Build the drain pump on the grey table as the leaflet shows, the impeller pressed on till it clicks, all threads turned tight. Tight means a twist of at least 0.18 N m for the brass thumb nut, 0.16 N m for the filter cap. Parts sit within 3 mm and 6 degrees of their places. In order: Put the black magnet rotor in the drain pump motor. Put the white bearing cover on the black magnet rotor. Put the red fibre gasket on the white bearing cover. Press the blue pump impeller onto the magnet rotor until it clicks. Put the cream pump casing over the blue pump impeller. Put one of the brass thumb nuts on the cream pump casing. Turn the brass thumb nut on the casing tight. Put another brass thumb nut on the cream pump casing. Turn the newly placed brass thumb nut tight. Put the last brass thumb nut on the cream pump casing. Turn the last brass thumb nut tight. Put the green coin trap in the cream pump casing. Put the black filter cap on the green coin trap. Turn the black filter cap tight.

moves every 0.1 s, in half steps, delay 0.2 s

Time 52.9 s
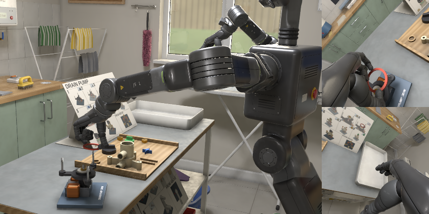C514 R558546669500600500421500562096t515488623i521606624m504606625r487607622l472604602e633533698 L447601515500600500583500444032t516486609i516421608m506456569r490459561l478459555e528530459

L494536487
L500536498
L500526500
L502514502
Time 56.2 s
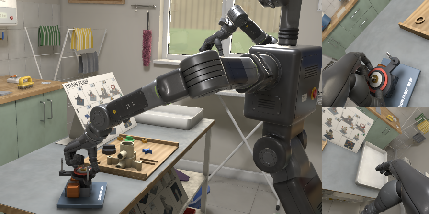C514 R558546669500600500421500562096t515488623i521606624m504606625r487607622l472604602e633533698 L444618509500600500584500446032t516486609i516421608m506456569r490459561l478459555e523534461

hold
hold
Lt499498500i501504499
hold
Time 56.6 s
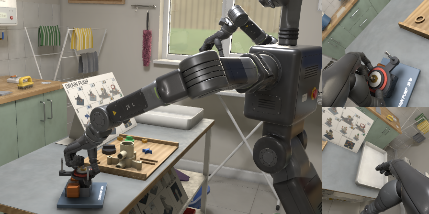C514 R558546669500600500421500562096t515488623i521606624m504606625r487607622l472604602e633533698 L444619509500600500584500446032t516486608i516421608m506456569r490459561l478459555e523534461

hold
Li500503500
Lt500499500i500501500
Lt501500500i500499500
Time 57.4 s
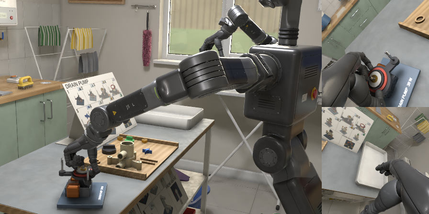C514 R558546669500600500421500562096t515488623i521606624m504606625r487607622l472604602e633533698 L444618509500600500584500446034t516487610i516419610m506456569r490459561l478459555e523534461

Lt498503504
Lt498504503i500499502
Li500500501
Lt498505502
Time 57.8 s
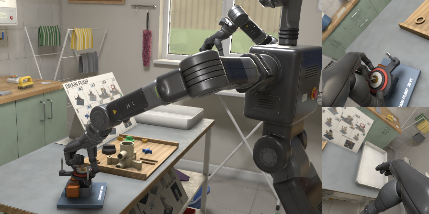C514 R558546669500600500421500562096t515488623i521606624m504606625r487607622l472604602e633533698 L444618510500600500584500446035t515487613i516417613m506456569r490459561l478459555e523534461

L502498498t499505502
L502490498t499506502
L502476500t500505501
L500462502t501501498m500500501r500500501l500500501
L499456504t501497498m500500503r500500502l500501502
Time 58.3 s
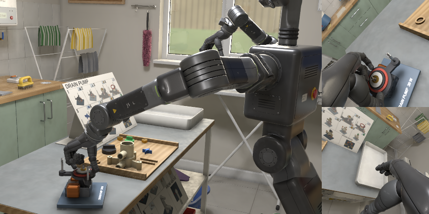C514 R558546669500600500421500562096t515488623i521606624m504606625r487607622l472604602e633533698 L444617509500600499584499446040t514492616i516417614m506456569r490459561l478459555e524533461

L502460502t501497498m500500504r500501503l501502503
L502472502i499500500m500500504r500501503l501501503
Ll500500502
Lr500500502
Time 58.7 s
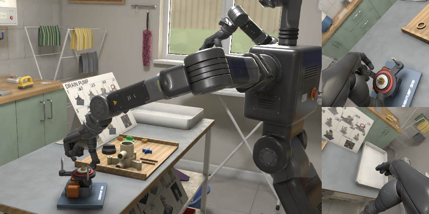C514 R558546669500600500421500562096t515488623i521606624m504606625r487607622l472604602e633533698 L444609509500600499584500446038t515490613i516417614m506456572r491460563l479461558e526531460

Lm500500501l500500501
hold
Li500500501
Lt501502503i500497504
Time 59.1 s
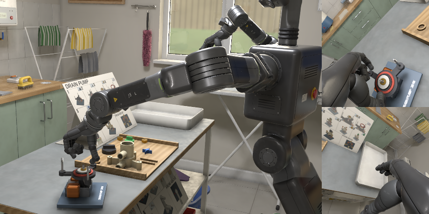C514 R558546669500600500421500562096t515488623i521606624m504606625r487607622l472604602e633533698 L444608509500600500584500446038t515490613i515417615m506456574r491460566l479461560e526531460

Lt504509508i500489509
Lt500516510i500482509
Lt498518507i501486506
Lt499512502i501490500
Lt500506499
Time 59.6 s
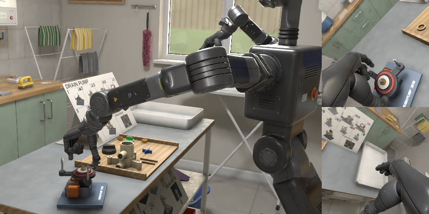C514 R558546669500600500421500562096t515488623i521606624m504606625r487607622l472604602e633533698 L444608509500600500584500446063t516505624i515398624m506456574r491460566l479461560e526531460

Lt500503499
Li500497499
hold
L503496505t500490502i500504501
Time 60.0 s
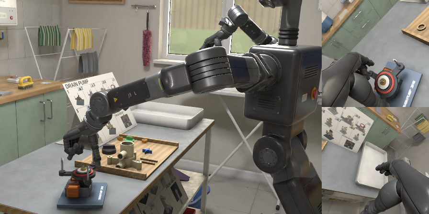C514 R558546669500600500421500562096t515488623i521606624m504606625r487607622l472604602e633533698 L444608509500600500584500446069t515512623i515398625m506456574r491460566l479461560e526531460

L508494515t500484502i500510501
L514492528500502500500t500484501i500512500
L523494546500504500500t500488500
L531496563500508500500t500489499i500508499
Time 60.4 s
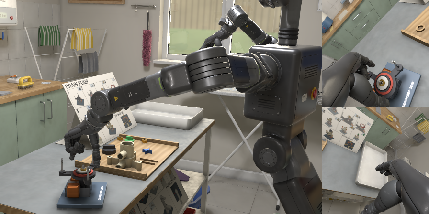C514 R558546669500600500421500562096t515488623i521606624m504606625r487607622l472604602e633533698 L445608512500600500584500445051t515498625i515408626m506456574r491460566l479461560e526531460

L540498583500512500500t500487500i500511500
L544496596500514500500t500487500i500513500
L549498602500516500500t500489500i500512500
L551498605500518500500t500492500i500512500
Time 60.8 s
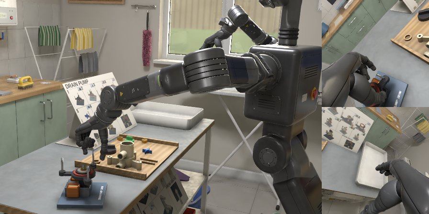C514 R558546669500600500421500562096t515488623i521606624m504606625r487607622l472604602e633533698 L452607527500600500580500440030t515483624i515420625m506456574r491460566l479461560e524532461

L551498605500520500500t500499500i500504500m500500499r500500499l500500499
L553496605500522500500t500503500m500500501r499500500l501500500
L553496605500522500500t500498500i500502500m500500501
L553498605500522500500i500504499m500500499
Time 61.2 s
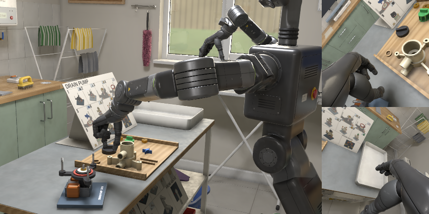C514 R558546669500600500421500562096t515488623i521606624m504606625r487607622l472604602e633533698 L462607548500600500571500429021t515478624i515429625m506456574r490460565l479461559e517539465

L551498607502522500500t500499500i499500500m500500499r500500501
L551498605500522500500t500499500i500501500
L551498603500522498500t500496499i500503500m500500499r500500499l500500499e452550562
L551498603500522498500t500498500i500502500m500500501r501500500l499500500e453546570
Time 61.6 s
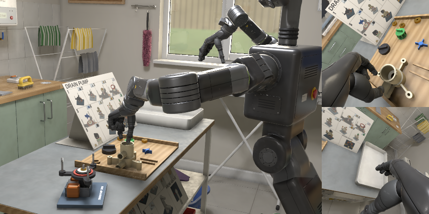C514 R558546669500600500421500562096t515488623i521606624m504606625r487607622l472604602e633533698 L473607572500600500558500418018t515476624i515430625m506456573r490460566l479461560e508550474

L551496605500522500500t500496499i500503499m500500499r500500499l500500499
L552498601500518500500t500501500i500499500m500500501r500500501l500500501
L547504594502516500500
L542512581502514500500
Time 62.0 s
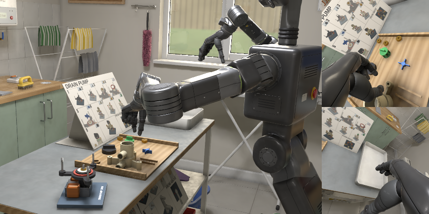C514 R558546669500600500421500562096t515488623i521606624m504606625r487607622l472604602e633533698 L484607592500600500545499411014t515473624i515432625m506457573r490460566l479461559e499559490

L532530559500510500500
L522546540500508500500
L511552520
L507548507502504500500
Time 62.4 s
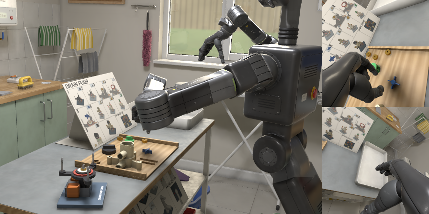C514 R558546670500600500421500562096t515488623i521606624m504606625r487607622l472604602e633533698 L489613603500600499540499408015t515474624i515431625m506457574r490460566l478461560e496567502

L502540498
L502526498
L502512498
hold
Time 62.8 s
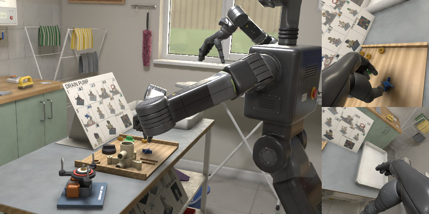C514 R558546669500600500421500562096t515488623i521606624m504606625r487607622l472604602e633533698 L489621604500600500538500407015t515474624i515431625m506457574r490460566l478461560e497571503

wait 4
L500498498
hold
hold
L502498498
hold
L502500498
L502506498
L502516498e500500502
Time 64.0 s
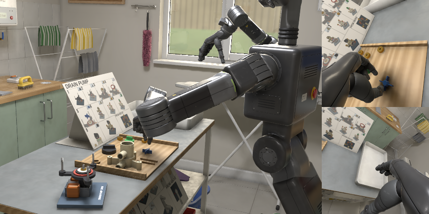C514 R558546669500600500421500562096t515488623i521606624m504606625r487607622l472604602e633533698 L489622604500600500538500407015t515474624i515431625m506457574r490460566l478461560e497571502

L502526500500502500500
L502530500
L504530499
L502526498
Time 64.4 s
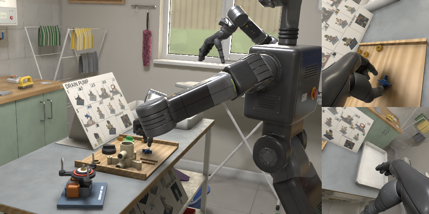C514 R558546669500600500421500562096t515488623i521606624m504606625r487607622l472604602e633533698 L489626604500600500537500407015t515474624i515431625m506457574r490460566l478461560e497572503

L500520498
L502514500
L502506500
hold
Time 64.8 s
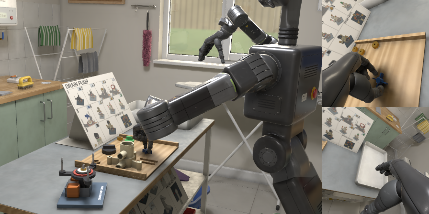C514 R558546669500600500421500562096t515488623i521606624m504606625r487607622l472604602e633533698 L490631604501600500537500407015t515474624i515431625m506457574r490460566l478461560e498574503

L500498498
Lt500498500i500502500
Lt500497500i500503500
Lt500497500i500503500
Lt500497500i500504500
Lt500497500
Li500504500
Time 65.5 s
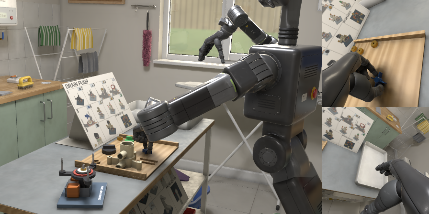C514 R558546669500600500421500562096t515488623i521606624m504606625r487607622l472604602e633533698 L490632604500600500537500407010t515471624i516435625m506457574r490460566l478461560e498574503

Lt500497500i500504500
Li500504500
Lt499497500i500504500
Li500504500
Lt500495499i501506498r500500499l501500499
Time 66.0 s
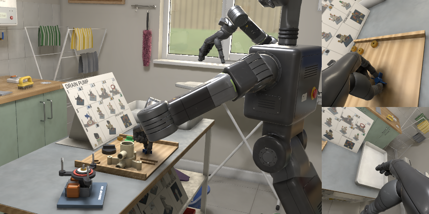C514 R558546669500600500421500562096t515488623i521606624m504606625r487607622l472604602e633533698 L490632604500600500537500407005t516468624i516439625m506457574r490460566l478461560e498574503

Lt502484495i503516494m500500497r500500497l501500497
Lt504475489i505524488
Lt503474489i504524489m500500497r500500497l501500497
Lt503478492i504520492m500500497r500500497l501500497
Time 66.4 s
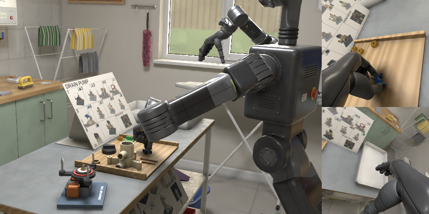C514 R558546669500600500421500562096t515488623i521606624m504606625r487607622l472604602e633533698 L490632604500600500537500407002t515466624i516442625m506456572r490460564l479461558e498574503

Lt501487496i502512496m500500497r500500497
Lt502490497i498511496m500500497r500500497l500500498
Lt505490497i495512495m500500497r500500497l500500498
Lt505488496m500500497l500500498
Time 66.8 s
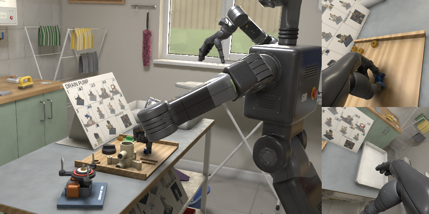C514 R558546669500600500421500562096t515488623i521606624m504606625r487607622l472604602e633533698 L490632604500600500537500407000t513465623i521442625m506456569r490460561l479461555e498574503

Li501512496m500500497r500499498l500499498
hold
Lm500499498r500499499l500499499
L500488500t501489497i502511496m500499498r499499499l500499499
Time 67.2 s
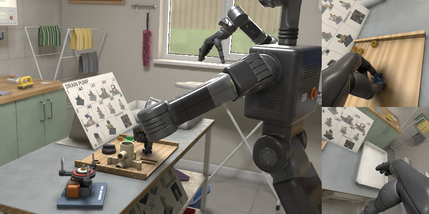C514 R558546669500600500421500562096t515488623i521606624m504606625r487607622l472604602e633533698 L490632604500600500537500407002t516466624i516442625m506456565r491460558l479460552e498574503

L500474500
L500452498
L501434494r500499499l500499499
L495418481500498500500
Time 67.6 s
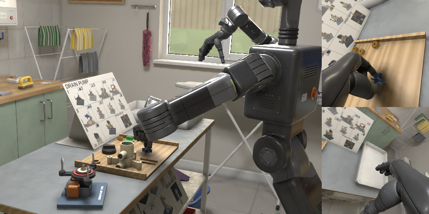C514 R558546669500600500421500562096t515488623i521606624m504606625r487607622l472604602e633533698 L489629604500600500537500407003t516466624i516442625m506455563r490459557l478459551e498572502

L485410465500496500500
L472418441500492500500
L462436419500490500500t501486495i502513495r500499500
L456458402498488500500t502483494i503516494
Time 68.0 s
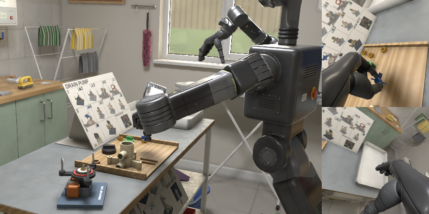C514 R558546670500600500421500562096t515488623i521606624m504606625r487607622l472604602e633533698 L486611597500600501540501408003t516466624i516442625m506455563r490458556l478458551e497564496

L453474398498488500500t502481493i503518493
L451482398500486500500
L451484398500486500500
L451484398500486500500
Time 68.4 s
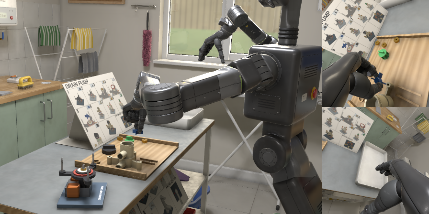C514 R558546669500600500421500562096t515488623i521606624m504606625r487607622l472604602e633533698 L478605580500600500547500412002t516466624i517442625m506455563r490457556l478458551e505552479

L451484396500484500500
L451484396500484500500
L451484396498484500500
L451484396498484500500e546460464
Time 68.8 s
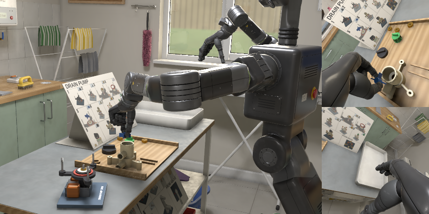C514 R558546669500600500421500562096t515488623i521606624m504606625r487607622l472604602e633533698 L468602559500600500556501417002t516465624i516442625m506455563r490457556l478458551e515541467

L451484398500484500500
L451482398500484500500
L452484400500486500500
L454486404500488500500
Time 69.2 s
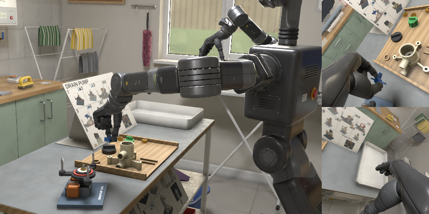C514 R558546669500600500421500562096t515488623i521606624m504606625r487607622l472604602e633533698 L457599537500600500565500424002t516465624i516442625m506455563r490457556l478458551e524533461

L457486411500490500500
L463494422498492500500
L467504434498492500500
L478520456
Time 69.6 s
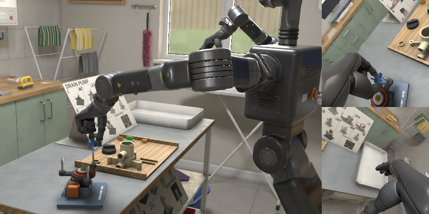C514 R558546669500600500421500562096t515488623i521606624m504606625r487607622l472604602e633533698 L447597516500600500571500430002t516465624i516442625m506455563r490457556l478458551e528530459

L489534478500496502500
L499538494
L502532500
L500518502
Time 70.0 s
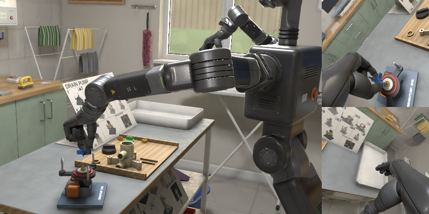C514 R558546669500600500421500562096t515488623i521606624m504606625r487607622l472604602e633533698 L444602509500600500573500432002t516465624i516442625m506455563r490457556l478458551e527531459

hold
hold
hold
hold
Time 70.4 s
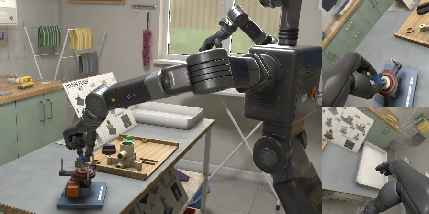C514 R558546669500600500421500562096t515488623i521606624m504606625r487607622l472604602e633533698 L444606509500600500573500432002t516465624i516442625m507455563r490457556l478458551e526532459

hold
L501498504
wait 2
L502496502
hold
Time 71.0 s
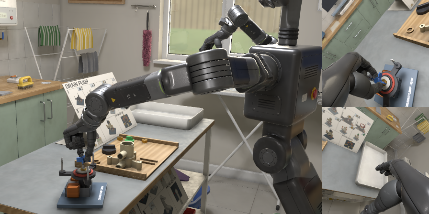C514 R558546669500600500421500562096t515488623i521606624m504606625r487607622l472604602e633533698 L444605510500600500573500432002t516465624i516442625m506455563r490457556l478458551e526532460

hold
L502498502
L502500502
L502502502
L502506502
L502508502
L502510502
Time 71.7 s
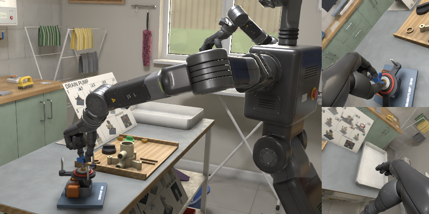C514 R558546669500600500421500562096t515488623i521606624m504606625r487607622l472604602e633533698 L444606510500600500573500432002t516465624i516442625m506455563r490457556l478458551e526532460

L502510502
L502510502t501483494
L502510502
L502510500
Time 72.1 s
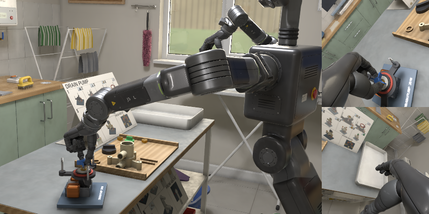C514 R558546669500600500421500562096t515488623i521606624m504606625r487607622l472604602e633533698 L444609510499600500573500432002t516465624i516442625m506455563r490457556l478458551e526532460

L500508500
hold
L502502502t502482493i503519492
Lt502479492i504522490
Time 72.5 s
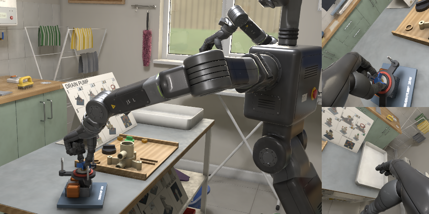C514 R558546669500600500421500562096t515488623i521606624m504606625r487607622l472604602e633533698 L444610510499600500573501432002t516465624i516442625m506455563r490457556l478458551e525533460

Lt503476491i505524489
L502498500t503475489i505525488
hold
hold
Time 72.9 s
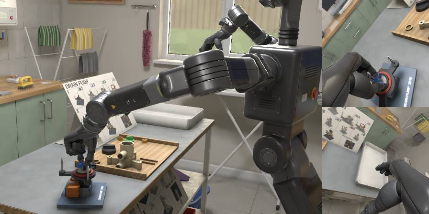C514 R558546669500600500421500562096t515488623i521606624m504606625r487607622l472604602e633533698 L444610510499600500573501432001t516465624i516442625m507455563r490457556l478458551e525533460

L502498502
hold
hold
Lt504468484i507532482
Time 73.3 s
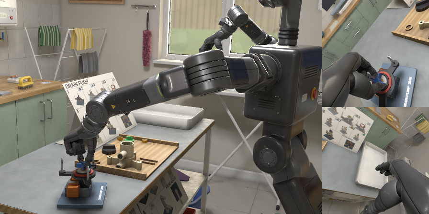C514 R558546669500600500421500562096t515488623i521606624m504606625r487607622l472604602e633533698 L444610510499600500573501432001t516465623i516442625m507455563r490457556l478458551e525533460

L502500502t504466483i507534481
L502506502i507534480
L502510502t505466483
L502514500
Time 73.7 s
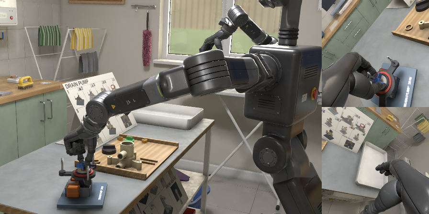C514 R558546669500600500421500562096t515488623i521606624m504606625r487607622l472604602e633533698 L444611510499600500573501432001t515465623i516443625m506455563r490457556l478458551e525533460

L502518500
L502522500
L502524500
L502524500
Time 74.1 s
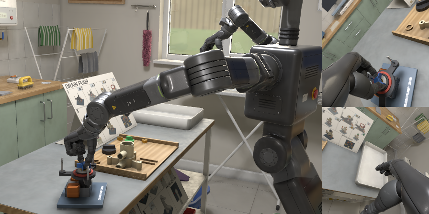C514 R558546669500600500421500562096t515488623i521606624m504606625r487607622l472604602e633533698 L444611510498600501573502432001t516465623i516443625m506455563r490457556l478458551e525533460

L502522500499500496500
hold
hold
L502506500
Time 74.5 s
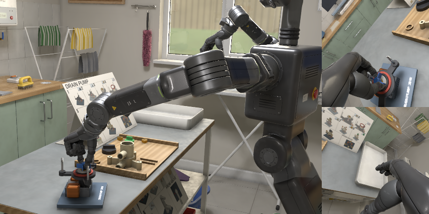C514 R559546669500600500421500562096t515488623i521606624m504606625r487607622l472604602e633533698 L444611510499600501574501432001t516465623i516443625m506455563r490457556l478458551e524533460

L504494501t503473488i505526487
L502492500t501491497i502510497
L502492500t500501500i500499500
Lt500501500
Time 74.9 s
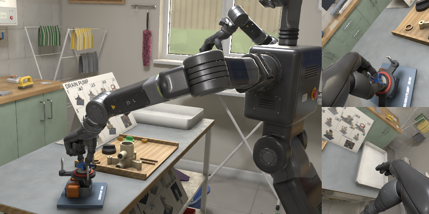C514 R557546669500600500421500562096t515488623i521606624m504606625r487607622l472604602e633533698 L444611510500600500573500432001t515465624i516442625m507455563r490457556l478458551e525533460

Lt500501500i499499500
Lt501501500i500499500
Lt501505500i500495500m500500502r500501501l500501501
Lt500506500i499494499r500501504
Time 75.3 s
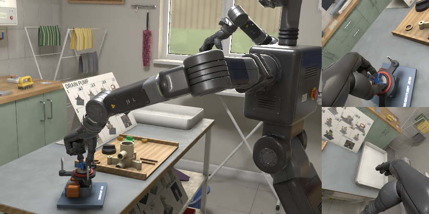C514 R558546669500600500421500562096t515488623i521606624m504606625r487607622l472604602e633533698 L445610510500600500573500432005t515468624i516439625m507455563r490457556l478458551e525533460

Lt499504500i499494500m500501507l501502505
Li499498500m500501504r500501507l501501504
Lm500502505l501501506
Lm500501504r500501505
